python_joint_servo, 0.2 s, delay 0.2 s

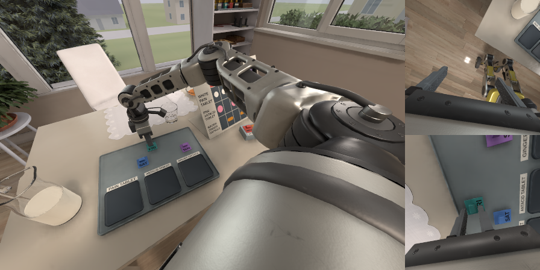R joints 91 32 -114 75 -82 68 -27, 526 -197 797, 0 1 -100, -93 37 1, 26. L joints 35 127 -3 129 136 -96 29, 221 337 1106, 0 0 -100, 0 -100 0, 110. Torso joints 358. Base. Head -48 46. Camera 94 -60 1232, 47 -52 -72, -74 -67 0
right.servo_j([1.595, 0.551, -1.985, 1.309, -1.432, 1.189, -0.469])
right.gripper.move(0.026)
left.servo_j([0.610, 2.212, -0.053, 2.246, 2.379, -1.683, 0.499])
left.gripper.move(0.110)
torso.move(0.358)
base.move(0.000, 0.000, 0.000)
head.move(-0.840, 0.799)

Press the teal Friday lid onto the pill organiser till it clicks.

right.servo_j([1.585, 0.547, -1.990, 1.308, -1.447, 1.176, -0.469])
left.servo_j([0.608, 2.214, -0.049, 2.242, 2.382, -1.685, 0.498])
